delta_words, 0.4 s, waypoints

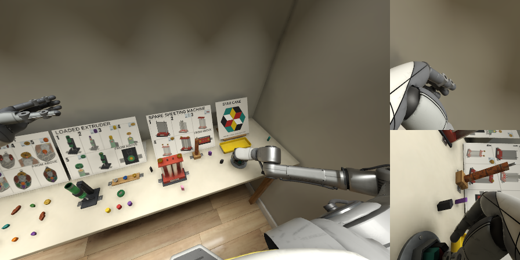R 263 671 484, 9 86 50, -97 -3 22, 8, tips 16 34 134, 16 68 136, 7 47 71, -11 45 63. L -440 214 348, 72 1 69, 69 -12 -72, 104, tips 9 10 133, 25 -112 135, 7 -113 135, -11 -113 131. Base. Camera 730, 0 67 74, 100 0 0

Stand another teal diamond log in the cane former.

R right 1 up 15 open 1t499500500i500500500m500500508r500498508 L right 0 B500500500
